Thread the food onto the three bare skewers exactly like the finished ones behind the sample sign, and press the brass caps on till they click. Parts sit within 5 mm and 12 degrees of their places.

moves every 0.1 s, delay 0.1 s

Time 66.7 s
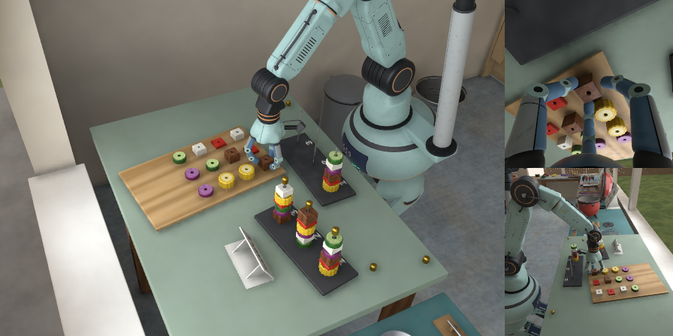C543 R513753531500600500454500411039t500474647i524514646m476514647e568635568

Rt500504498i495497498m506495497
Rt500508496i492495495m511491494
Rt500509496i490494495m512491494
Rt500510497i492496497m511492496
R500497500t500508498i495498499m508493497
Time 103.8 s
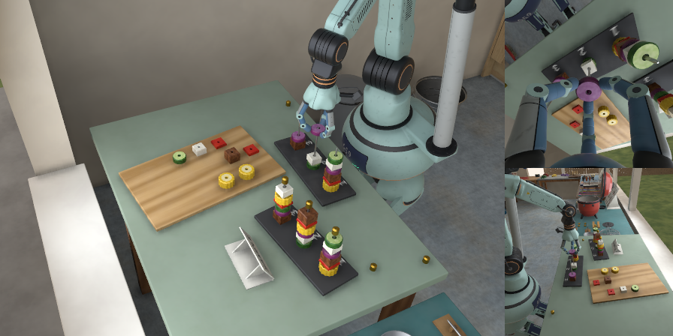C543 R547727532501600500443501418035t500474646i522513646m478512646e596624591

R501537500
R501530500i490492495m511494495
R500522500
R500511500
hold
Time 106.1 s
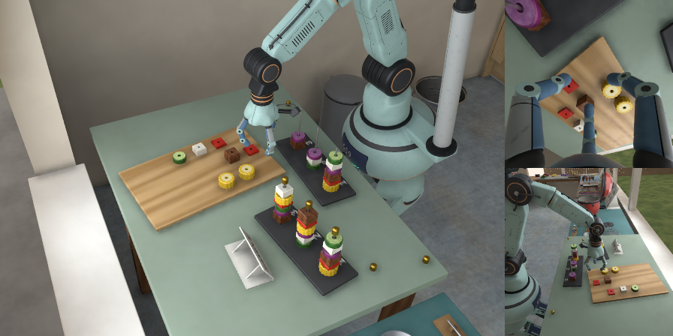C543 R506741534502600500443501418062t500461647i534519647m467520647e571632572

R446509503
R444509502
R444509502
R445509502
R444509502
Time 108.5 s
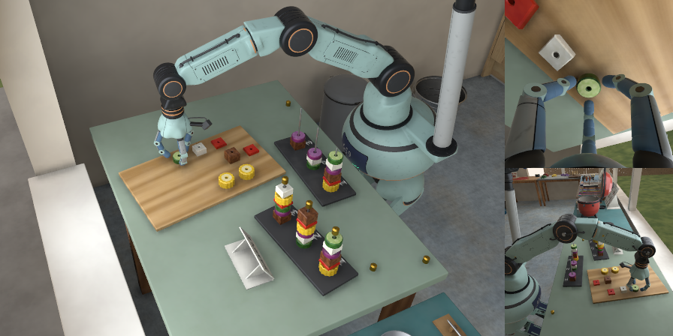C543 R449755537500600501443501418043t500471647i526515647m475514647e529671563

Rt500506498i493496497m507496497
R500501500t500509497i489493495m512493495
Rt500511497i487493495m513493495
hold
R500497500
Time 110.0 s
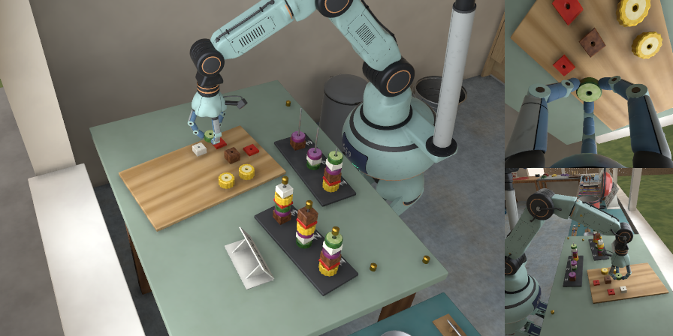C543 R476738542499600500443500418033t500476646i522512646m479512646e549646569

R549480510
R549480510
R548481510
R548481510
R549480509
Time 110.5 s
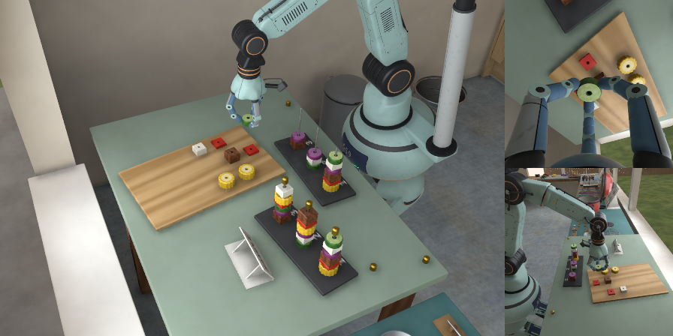C543 R500729547499600500443500418033t500476646i522512646m479512646e573631577

R549481510
R549483510
R548485510
R545488509
R535493507
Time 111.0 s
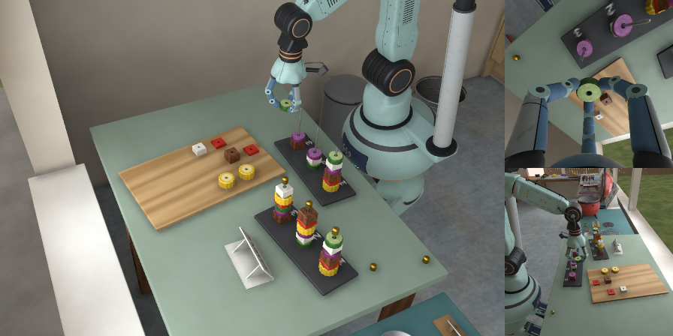C543 R529719552499600500443500418033t500476646i522512646m479512646e598624588

R523497504
R510499502
hold
hold
hold
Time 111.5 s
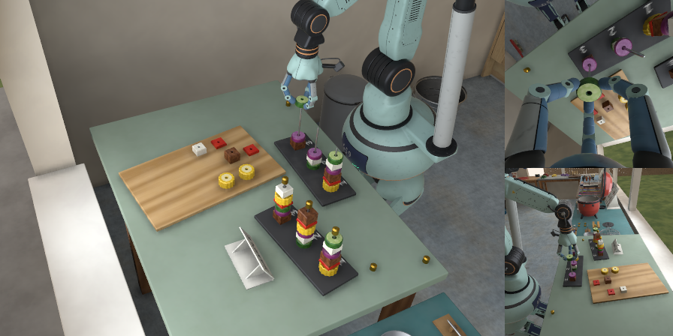C543 R537718554500600500443500418033t500476646i522512646m479512646e607624594

hold
R500503499500500499500i487493495m513494495
R501506499501500498500
R500509500
R500511500
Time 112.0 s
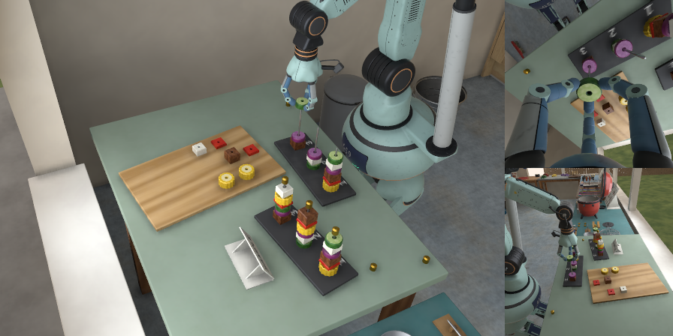C543 R537719553502600501443502418033t500476646i522513646m479512646e606624593

R500511500
R500512500
R501522500
R500533500
R500538500
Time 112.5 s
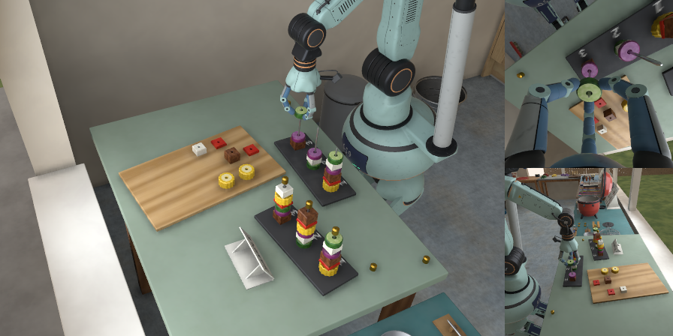C543 R537729554502600501443502418033t500476646i521513646m479512646e602624591

R501538500
R501530500
R501520500
R501510500
hold
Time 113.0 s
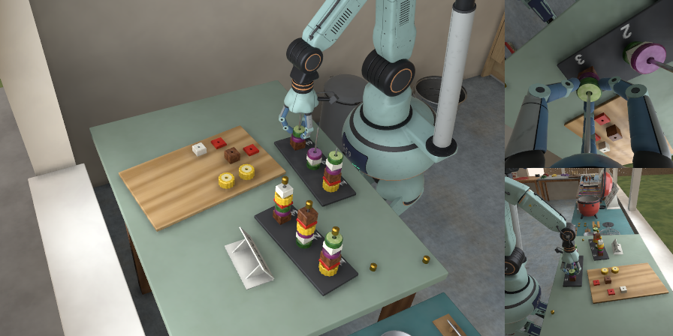C543 R537745554502600501443502418033t500476646i521513646m479512646e593625585

hold
R500500500
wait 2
Rt500505498i494496497m507497497
R500499500t500501500i499500500m501500500
Rt500498500i502501500m498501500
R500498500t500496500i503502500m497502500
R500491500t500489500i509505500m491505500
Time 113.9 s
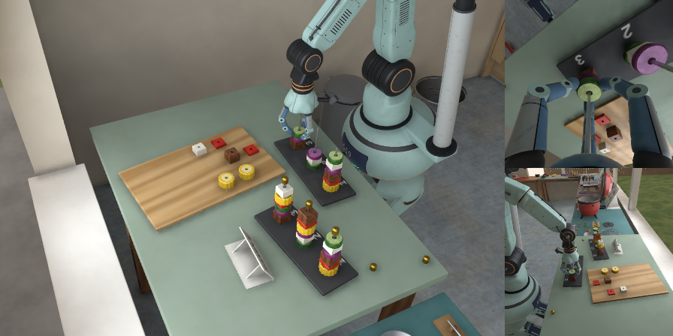C543 R537745554502600501443502418037t500474646i523514647m477514647e592625585

R496484499500501500500t500485500i513507500m487508500
R480485496500506500500t500488500i510505500m489506500
R462492493500512501500t500494500m494503500
R452506492500516501500
R452519492500516501500i501500500
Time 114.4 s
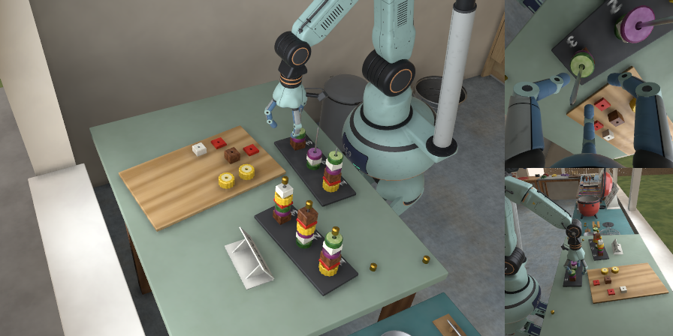C543 R526739552502600501433502426065t500459646i534520646m465520647e590625584

R453525492500516501500
R456525492499515502500
R466520494499511502500
R478514496500507501500
R490506498
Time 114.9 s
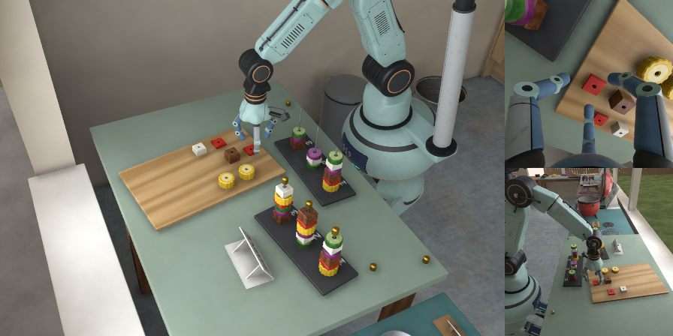C543 R504751548501600500416501445065t500459646i535520646m465520647e567634574

hold
R500500500
hold
hold
R500509500t500512500i490494500m510494500
R499516499
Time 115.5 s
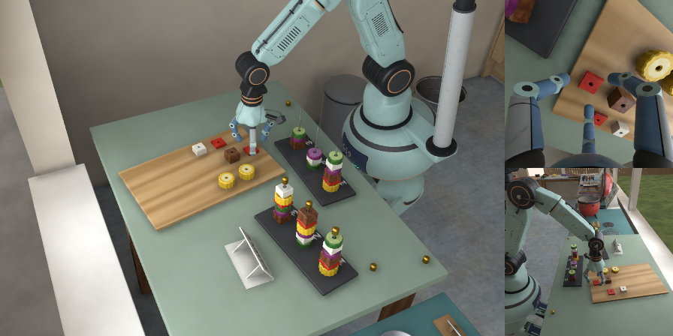C543 R502752548501600500416501446065t500459646i535520646m465520647e565635573

R499514499t500512500i490494500m510494500
R500507500t500511500i490494500m511494500
Rt500503499i496498499m504498499
R501502500t500505498i492496497m508495497
Rt500507496i487493494m513492494
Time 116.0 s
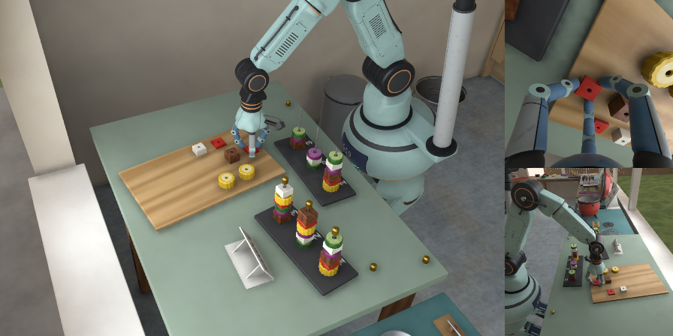C543 R502757548500600500416500446038t500475647i524513647m476514647e562637572

Rt500508497i487493494m513493494
Ri488494495
R501500501
R500498500
R500494500
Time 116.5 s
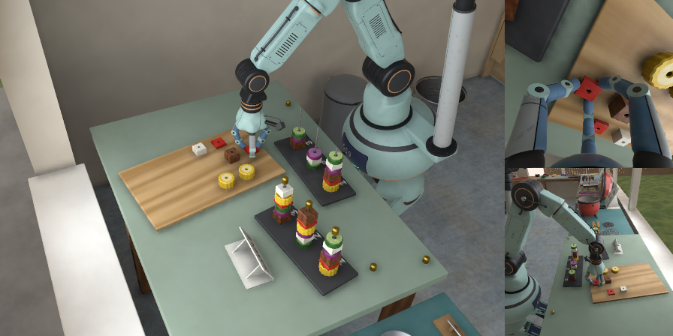C543 R502757548500600500416500446035t500476645i523512646m477512646e562637572

R501489500
R502483501
R507471501500501500500
R514461502
R520456504500502500500
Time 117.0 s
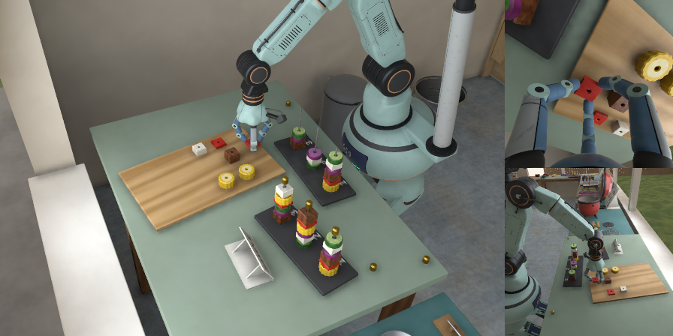C543 R503749548500600500415500447035t500476645i523512646m477512645e567634574

R524456505500503500500
R525457505500503499500
R528458505500503499500
R532463506501504499500
R537467507501505499500
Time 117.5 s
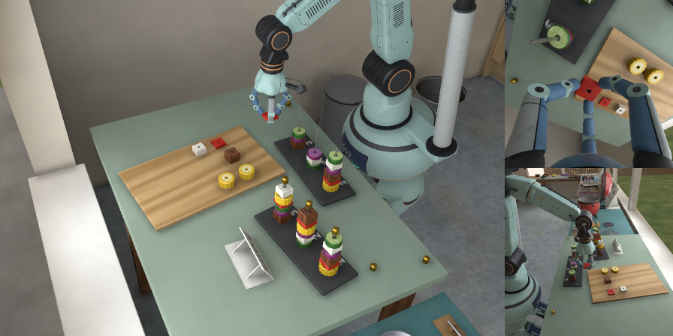C543 R517725550500600500413500451035t500476645i523512646m477512645e588626583

R541479507500505499500
R542491507500505499500
R530502506
R516509503
R505508501
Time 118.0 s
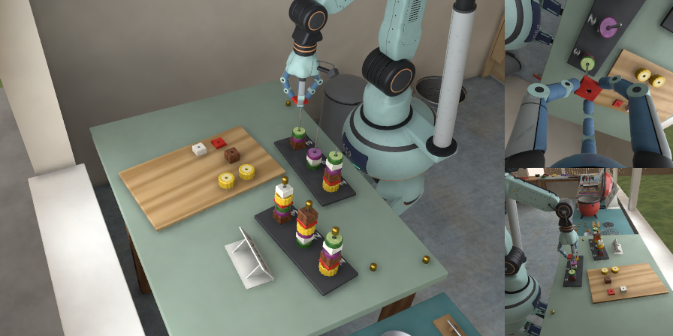C543 R537716554500600500409500458035t500476645i523512646m477512645e607624594

hold
R500500500
Rm512496496
hold
hold
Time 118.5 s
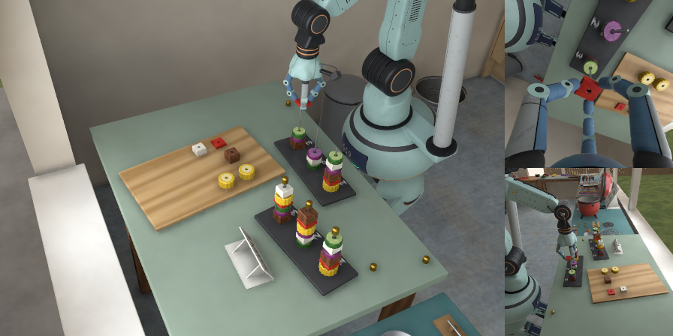C543 R538718554501600500409501458035t500476645i523512646m477512646e608624594

R499502499
R498504499
R498505499
R499505499
R499507500
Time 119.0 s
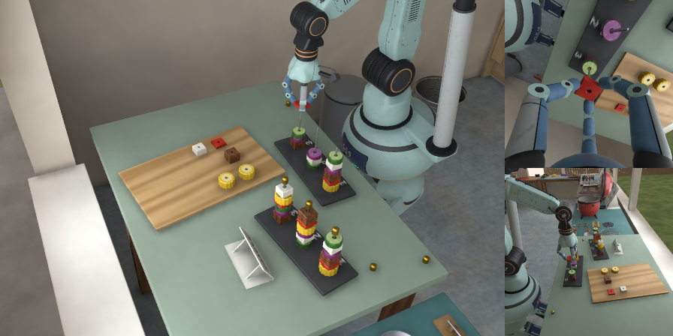C543 R537720553501600500409501458035t500476645i523512646m477513646e606624593

R500511500
R500514500
R500516500
R500527500
R500538500
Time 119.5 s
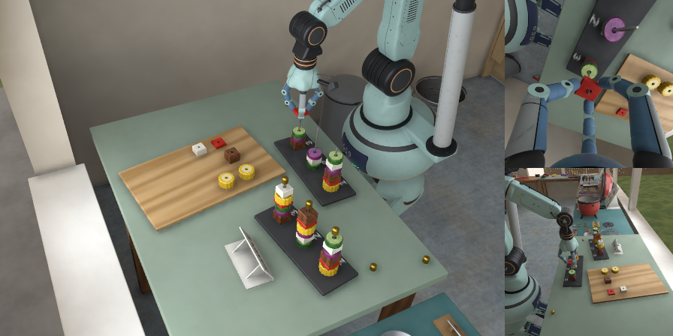C543 R537727553501600500409501458035t500476645i523512646m477513646e604624592

R500536500
R501527501
R501514501
R501505500
hold
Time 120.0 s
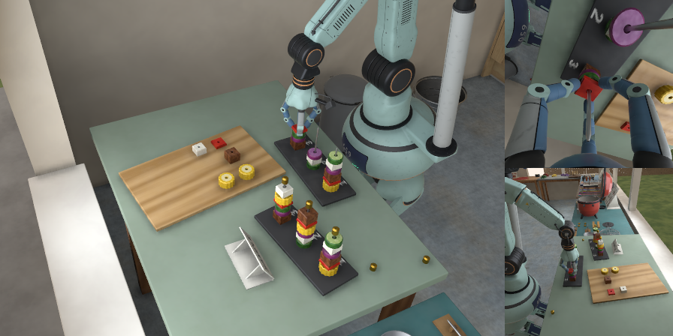C543 R537741554501600500409501458034t500476645i523512646m477513646e595624587

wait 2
R500499500t500503499i494497498m506497498
Rt500501500i499500500m501500500
Rt500498500i502501500m498501500
R499498500t500496500i503502500m497502500
R499491500t500488500i509505500m491505500
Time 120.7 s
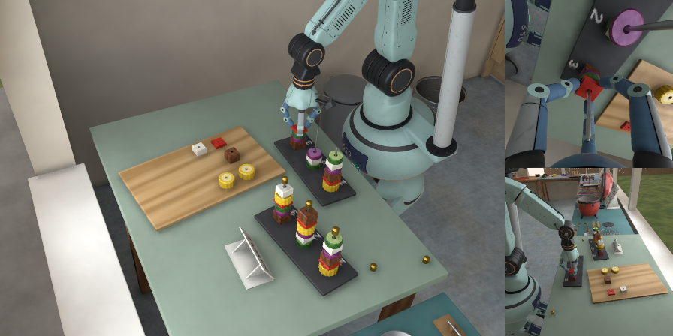C543 R537741553501600500409501458038t500475646i525513646m476514646e596624587

R499481499t500485501i512508500m487508500
R497467497i509506501m491506501
R492456494500499500500m495503500
R485453488500495500500i501501500
R478462482500491500500
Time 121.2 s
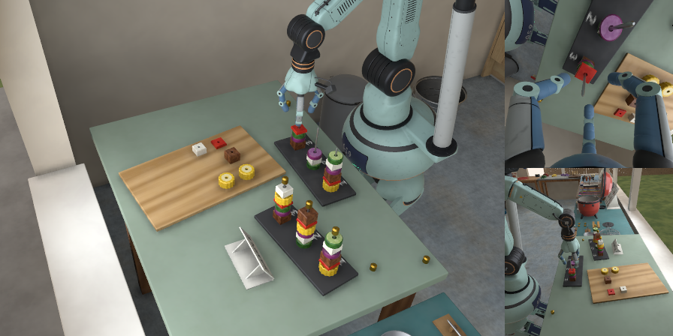C543 R535725552500600500410500456065t500460646i536520647m465521647e601624590

R471489476500488500500
R466517472500486500500
R465532471500486500500
R466535472500486500500
R468535473500486500500
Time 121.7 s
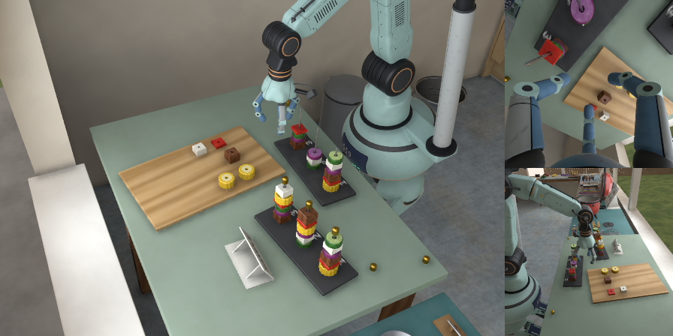C543 R520725540501600500421501439066t500460646i535520646m464520646e586626581

R468536473499486501500
R468536473499487501500
R469534475499488501500
R477525481499491501500
R485517487499495501500
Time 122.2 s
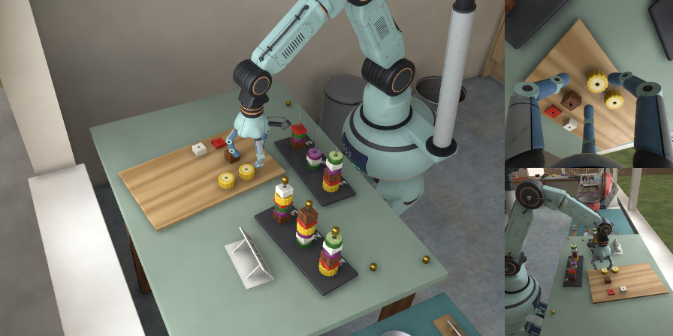C543 R501745524501600501440501420066t500460646i535520646m464520646e564637566

R493508494499498501500
hold
R500501500500500500500
hold
hold
hold
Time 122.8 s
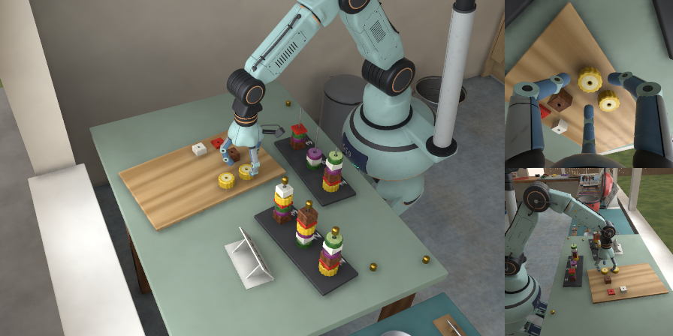C543 R498748522500600500442500418066t500460646i535520646m464520646e559641563

R501510499t500512500i490494500m510494500
R501520499
R501517499t500512500i490494500m510494500
R500508500t500505500i491495500m509495500
R500503500t500505500i496498500m504498500
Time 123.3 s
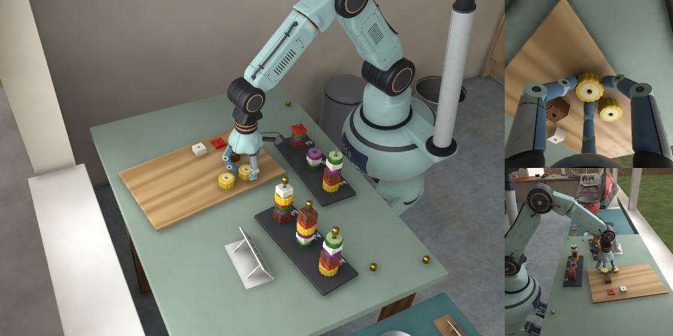C543 R498754522500600500442501418045t500471647i527515646m473515646e557643561

R500501500t500501500i499500500m501500500
Rt500505499i495497498m505497498
Rt500508496i489494495m511494495
R500498500t500508497i490494496m510494496
R501494500
R505490501
R512486503
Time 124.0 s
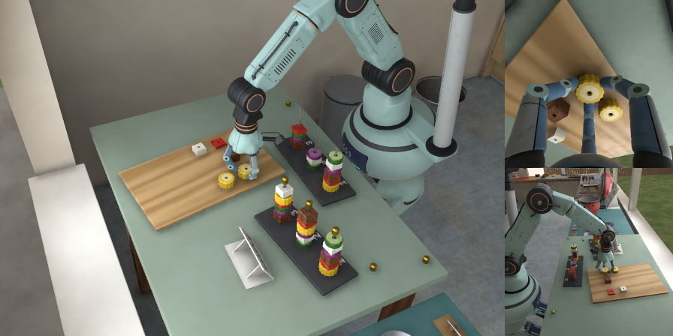C543 R498754522500600500442500418038t500474646i524514646m476514646e558642562

R522476505
R531468507
R535463508
R537461508t500509497i489493496m511494496
R537461508i487492495m512493495
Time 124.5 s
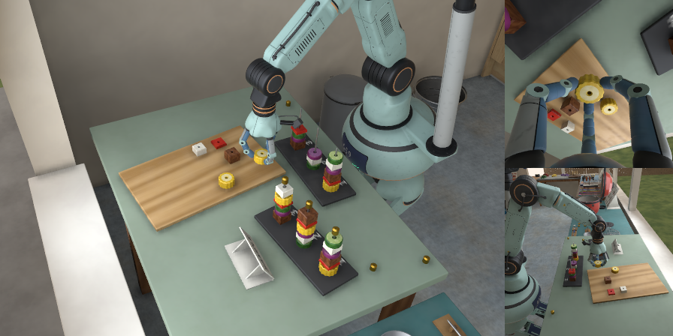C543 R511740524500600500442500418038t500474646i524514646m476514646e571633569

R537461508t500510496i487492494m513493494
R539463509
R540466509
R543472509m513493495
R543480509
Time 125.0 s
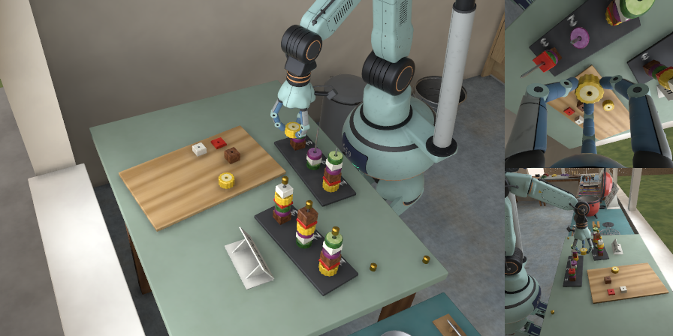C543 R532720529499600500442500418038t500474646i524513646m477513646e591625585

R533492507
R520501504
R509503502t500508497i489493496m511494496
Rt500507498i491495497m509495497
hold
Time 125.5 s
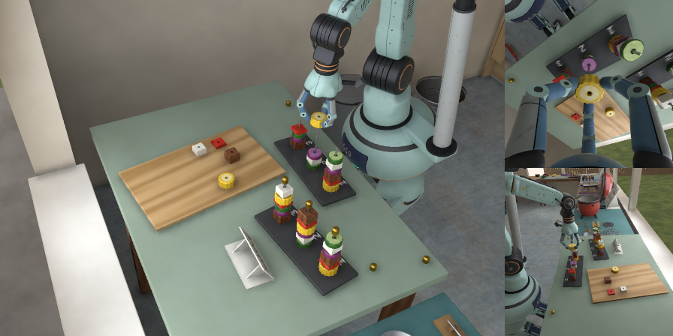C543 R547716532500600500442500418038t500474646i524513646m476513646e599624595

R500500500
hold
hold
R500504500502500500500
R501509500503500499500
R501512500
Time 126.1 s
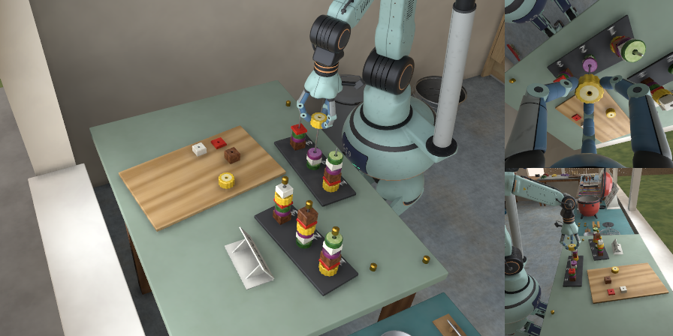C543 R547717532501600502442502418038t500474646i524514646m476513646e598624594

R500512500
R500514500
R500519500
R500531500
R500541500i491493496
